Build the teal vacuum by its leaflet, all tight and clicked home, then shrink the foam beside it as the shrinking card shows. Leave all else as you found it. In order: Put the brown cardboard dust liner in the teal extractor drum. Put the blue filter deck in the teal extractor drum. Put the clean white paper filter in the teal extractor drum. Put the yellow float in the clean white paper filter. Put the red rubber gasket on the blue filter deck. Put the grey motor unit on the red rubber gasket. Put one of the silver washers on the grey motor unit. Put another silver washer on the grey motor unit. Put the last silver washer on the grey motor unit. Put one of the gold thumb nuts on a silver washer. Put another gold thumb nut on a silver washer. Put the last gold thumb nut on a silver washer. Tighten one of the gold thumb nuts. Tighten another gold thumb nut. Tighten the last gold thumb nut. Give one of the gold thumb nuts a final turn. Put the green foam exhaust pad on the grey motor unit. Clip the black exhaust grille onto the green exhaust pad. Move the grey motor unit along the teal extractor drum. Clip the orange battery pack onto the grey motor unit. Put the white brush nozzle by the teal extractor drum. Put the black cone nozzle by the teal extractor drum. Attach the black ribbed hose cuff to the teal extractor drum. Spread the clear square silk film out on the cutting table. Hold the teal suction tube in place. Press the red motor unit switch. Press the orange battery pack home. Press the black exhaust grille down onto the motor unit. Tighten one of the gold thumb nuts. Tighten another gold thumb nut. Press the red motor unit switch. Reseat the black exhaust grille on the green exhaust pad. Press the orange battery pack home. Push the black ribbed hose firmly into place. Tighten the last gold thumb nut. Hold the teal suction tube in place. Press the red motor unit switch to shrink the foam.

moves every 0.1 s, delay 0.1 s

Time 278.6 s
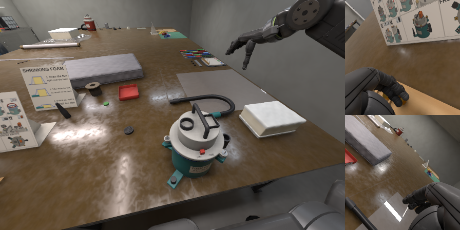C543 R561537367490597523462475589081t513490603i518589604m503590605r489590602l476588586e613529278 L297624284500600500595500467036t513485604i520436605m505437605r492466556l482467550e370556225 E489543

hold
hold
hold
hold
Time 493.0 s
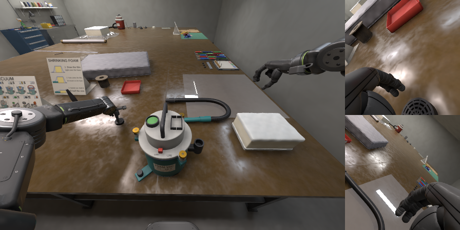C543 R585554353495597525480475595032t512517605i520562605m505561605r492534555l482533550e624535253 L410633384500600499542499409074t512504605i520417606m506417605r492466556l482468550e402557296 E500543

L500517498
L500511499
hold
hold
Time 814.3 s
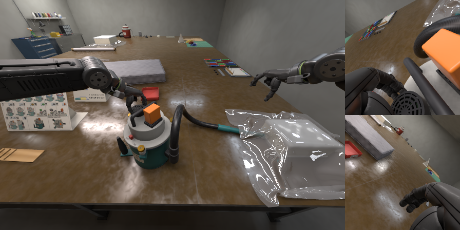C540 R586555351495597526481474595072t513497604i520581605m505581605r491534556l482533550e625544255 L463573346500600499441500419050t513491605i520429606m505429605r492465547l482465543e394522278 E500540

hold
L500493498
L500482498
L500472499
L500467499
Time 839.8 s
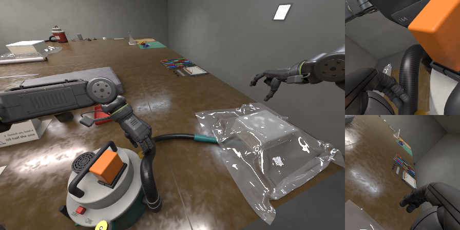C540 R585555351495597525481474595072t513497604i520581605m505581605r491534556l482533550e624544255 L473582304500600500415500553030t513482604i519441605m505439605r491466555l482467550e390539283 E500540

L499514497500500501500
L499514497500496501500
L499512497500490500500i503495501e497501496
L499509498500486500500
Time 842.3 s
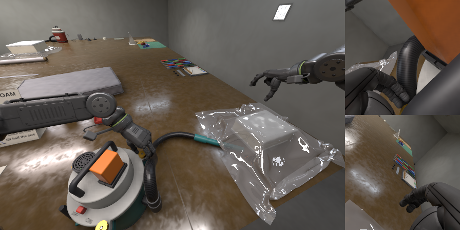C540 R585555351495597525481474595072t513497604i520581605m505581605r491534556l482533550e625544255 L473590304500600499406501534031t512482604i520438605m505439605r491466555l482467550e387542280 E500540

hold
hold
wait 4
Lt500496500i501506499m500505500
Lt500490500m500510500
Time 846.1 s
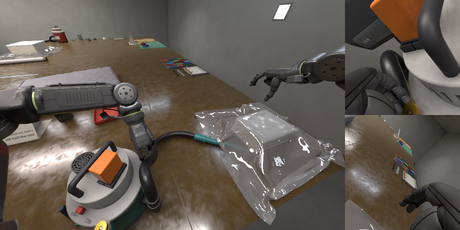C540 R585555351495597525481474595072t513497604i520581605m505581605r491534556l482533550e624544255 L473589304500600500449500586019t519478605i520443605m503449604r492465551l482466545e399537291 E500540

Lt497503500m504487502r500501503l500500501
Li500497500m505487502l501501503
Lt501499500i499498500m505487502
Li499500500m505488501
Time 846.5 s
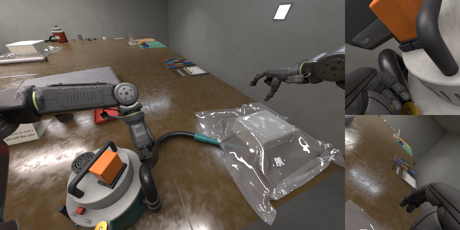C540 R585555351495597525481474595072t513497604i520581605m505581605r491534556l482533550e624544254 L473590304500600500450500586031t512483605i521437605m503443604r492466555l482467549e400537291 E500540

Lm506488501
Li498502499m506488501
L498499496
L498492496i498502500m506489502e502491499
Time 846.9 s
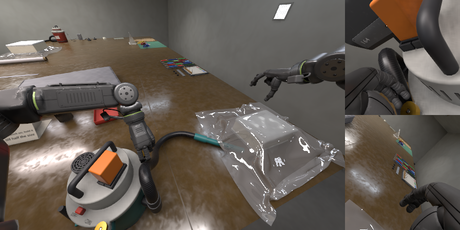C540 R585555351495597525481474595072t513497604i520581605m505581605r491534556l482533550e624544254 L473590304500600500450500586032t512483605i521436605m505440604r492466555l483468550e400537291 E500540

L498484495500500500500m505489502e502483496
L498473495500494500500i501501501e499479492
L498465496500487500500e494480487
L499459497500481500500m503490501e490482484
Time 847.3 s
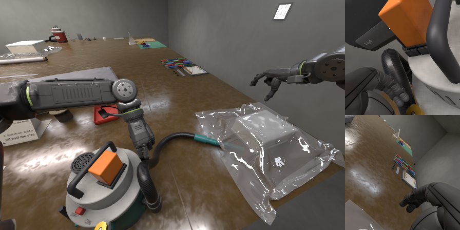C540 R585555351495597525481474595072t513497604i520581605m505581605r491534556l482533550e624544254 L473585304499600500448500585032t512483605i519438605m508438605r492466555l483468550e400533289 E500540

L499456497500478500500m501490501e490482482
L500452497500478500500m500491501e490482481
L500448497500478500500m499493501e492481481
L500446498500479499500e494480481
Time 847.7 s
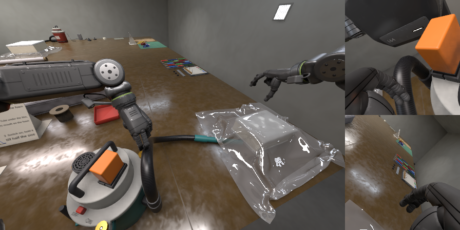C540 R585555351495597525481474595072t513497604i520581605m505581605r491534556l482533550e625544255 L473569304499600500427499568033t512483605i520439606m507435605r492466555l483468550e396525282 E500540

L500448499500480499500m499500501
L499462499500486500500m498507500
L499479499m498508499
Lm499506499
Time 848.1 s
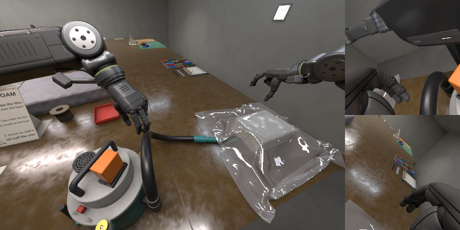C540 R585555352495597526481474595072t513497604i520581605m505581605r491534556l482533550e624544255 L473554304499600500415499552035t512483605i520439606m507432607r492466555l483468550e395520278 E500540

hold
hold
hold
hold
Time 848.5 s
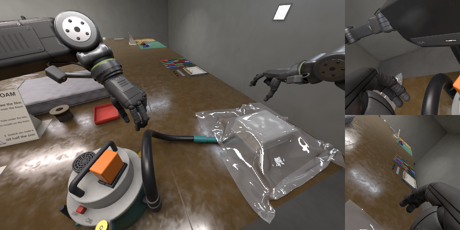C540 R585555352495597525481474595072t513497604i520581605m505581605r491534556l482533550e624544255 L473552304499600500414499550032t512483605i520439606m506438606r492466555l483468550e395519277 E500540

hold
hold
hold
Lt508496500i500493500m500498500
Lt530483496i501478498m500487503r500502508l500500502
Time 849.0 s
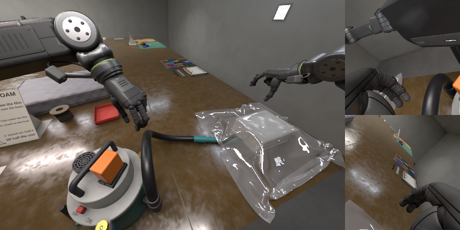C540 R585555352495597525481474595072t513497604i520581605m505581605r491534556l482533550e624544255 L473552304499600500414499551032t513483605i520438606m506438606r492466555l483468550e395519277 E500540

Lt543465484i502458489m499458498r497485536l498497518
Lt536451470i502453480m498443486r492444544l492472536
Lt508446462i501467481m498453480r493416520l484437524
Lt491460471i500484488m499477485r496429495l485433503
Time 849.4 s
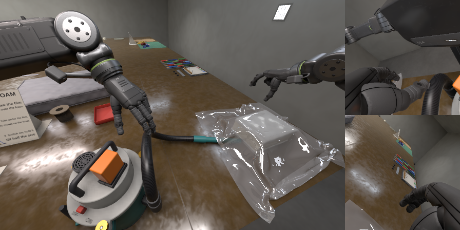C540 R585555352495597525481474595072t513497604i520581605m505581605r491534556l482533550e624544255 L473552304499600500414499551040t559444585i522392593m504389601r487437600l481456580e395519277 E500540

Lt489478482i500493493m500492493l491462491
Lt494494495i498502503m500499499l499490493
Lt498509506i493525518m499524513r501509506l501502501
Lt494522512i492555524m499568509r503551513l503526509
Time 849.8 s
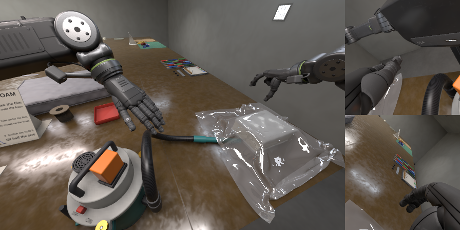C540 R585555352495597525481474595072t513497604i520581605m505581605r491534556l482533550e624544255 L473552304499600500414499551021t549414562i521384587m504376591r485383587l468404579e395519277 E500540

Lt484533510i494568515m501580481r505578489l509555496
Lt474539500i498553503m502560460r505568462l512559473
Lt478528496m502524464r503534457l508537464
Lt485518495l505510474
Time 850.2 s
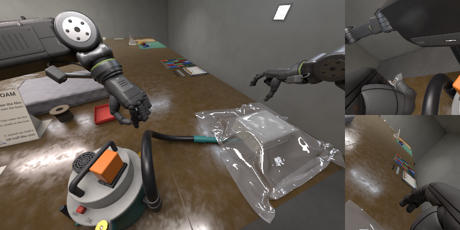C540 R585555352495597525481474595072t513497604i520581605m505581605r491534556l482533550e624544255 L473552304499600500414499551000t529450572i513454606m505461572r491465571l477465568e395519277 E500540

Lt494506497m500501495l503501492
R499500499t500503500i500499500m500498500 L498500500500499499500t496502497r500500497l501500496
R496516504498507502500t500504500 L489502514500493495500t499502498i500502499
R491537510496516504500t500514501i499494501m500493500r500500499l500500499 L477505532500485489500t499501499
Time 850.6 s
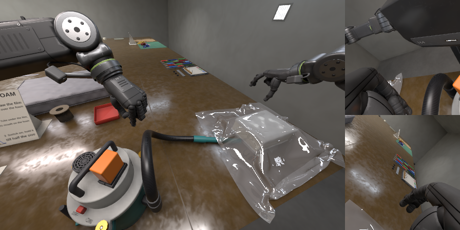C540 R585556352495597525481474595070t513498604i520581605m505580605r491534556l482533550e624544255 L473552305500600500413500550000t519462568i514458605m505463563r492467556l481468552e394519277 E500540

R486553516495523506500t500502500i500497500m500497500r500499500l501500500 L466507546500478485500t499501500e477525488
R483560518495526506500 L461509552501475483500i500501500e477526486
R483561518495526507500l500500501 L460509554501474483500i500502500e480524487
R485562517495527507500 L461509553502474482500i500501500e483525490
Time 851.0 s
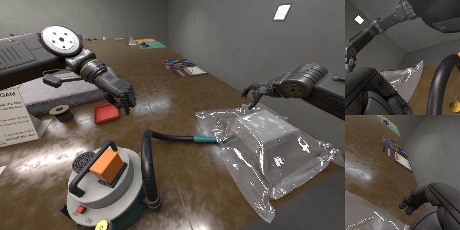C540 R581573357494598521508480598062t513503604i520577606m505577605r491533556l482533550e623545260 L463555320517599502405516527000t518463568i514460605m505463563r492467555l482468550e388527274 E500540

R486562517495527507500 L461508553502474482500e486525493
R486563517495527506500 L462509553502474483500i500499500e489530498
R485562517495527506500r500501500 L462509553501474483500e491533499
R485563518494527506500 L462509553501474483500e494535503
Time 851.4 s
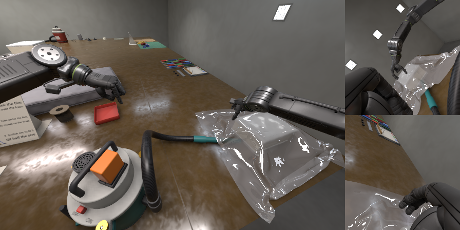C540 R576598364492598516543489589063t513501604i520577605m505577605r491533556l482533550e616549275 L449558341537592512408538495000t517463568i515462604m505463563r492467555l482468550e382539271 E500540

R485562518495527507500 L461509553501473482500e496535504
R486561517495526507500 L462509553502473482500i500499501e499535507
R490546512496520505500 L463509552502473482500e501533507
Re483511515 L464509551502474483500e505532511
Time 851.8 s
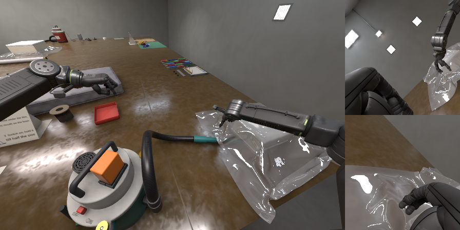C540 R572616369488599512566498575063t513501604i520577605m505577605r491534556l482533550e608554285 L439561358549584524421554472000t517463568i515461604m505463563r492467555l482468550e381548272 E500540

R498508501 L473507537501480487500i499498501e505523509
L486504520e504513506
Le503506505
hold
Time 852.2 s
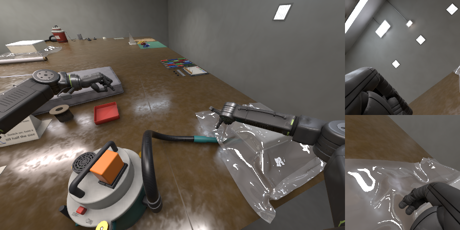C540 R571620370488599512571500570063t513501604i520577605m505577605r491534556l482533550e604557289 L430563370554577535436564457000t517463568i514460605m505463563r492467555l482468550e382556274 E500540

hold
hold
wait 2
R501499499 L502498498
R502499499
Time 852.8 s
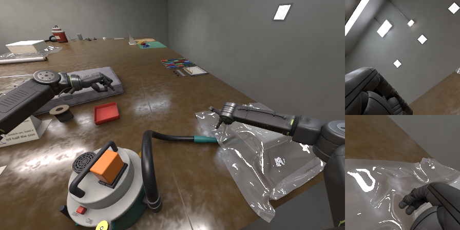C540 R571620370488599512571500570063t513501604i520577605m505577605r491534556l482533550e604557289 L430563371553577536437564457000t517463568i514460605m505463563r492467555l482468550e382556274 E500540

L502498499
R501499499
hold
hold
B499499501
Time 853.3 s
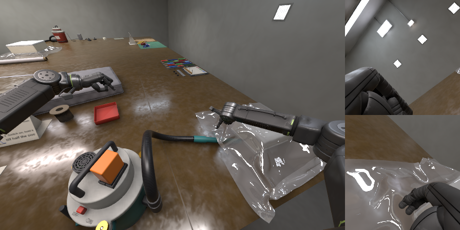C540 R571620370488599512571500570063t513501604i520577605m505577605r491534556l482533550e604557289 L431563371553577536437564457000t517463568i514460605m505463563r492467555l482468550e382556275 E500540

B496494507
B491486517
B486478529
B481470539
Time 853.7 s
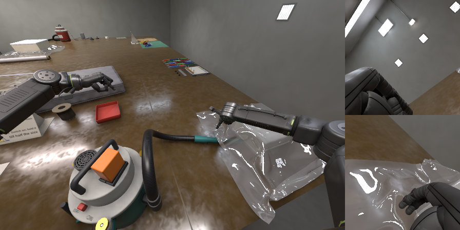C540 R571620370488599512571500570063t513501604i520577605m505577605r491534556l482533550e605557288 L431563370554577535437564457000t517463568i514460605m505463563r492467555l482468550e384556273 E500540

B476462547
B473455555
B470450562
B468446567
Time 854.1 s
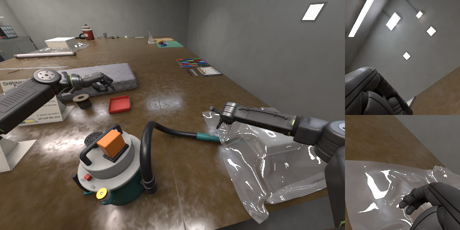C540 R571620370488599512571500570063t513501604i520577605m505577605r491534556l482533550e605557289 L431563371554577536437564457000t517463568i514460605m505463563r492467555l482468550e383556274 E500540

B467444570
B466443572
B466443572
B467444569
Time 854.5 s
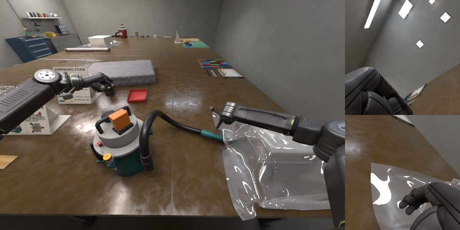C540 R571620371488599512571500570063t513501604i520577605m505577605r491534556l482533550e604557289 L431563371554577536437564457000t517463568i514460605m505463563r492467555l482468550e383556275 E500540

B469447565
B471452560
B474457554
B478464545
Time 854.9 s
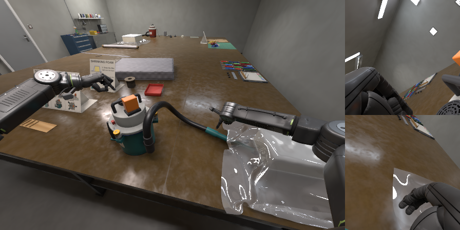C540 R571620371488599512571500570063t513501604i520577605m505577605r491534556l482533550e603557290 L431562371553577536437564457000t517463568i514460604m505463563r492467555l482468550e382556276 E500540

B482472536
B487480526
B493489515
hold
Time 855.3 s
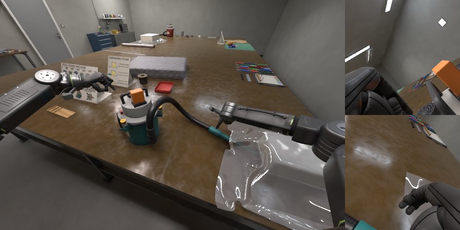C540 R571620371488599512571500570063t513501604i520577605m505577605r491534556l482533550e603557290 L431562371553577536437564457000t517463568i514460604m505463563r492467555l482468550e382556276 E500540

hold
hold
hold
hold
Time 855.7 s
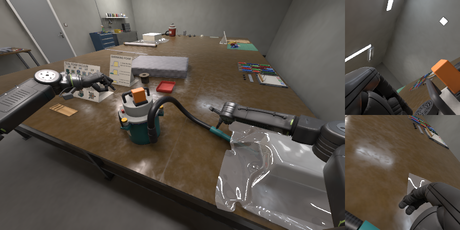C540 R571621370488599512571500570063t513501604i520577605m505577605r491534556l482533550e604557289 L431563371554577535437564457000t517463568i514460604m505463563r492467555l482468550e383556274 E500540

hold
hold
hold
hold
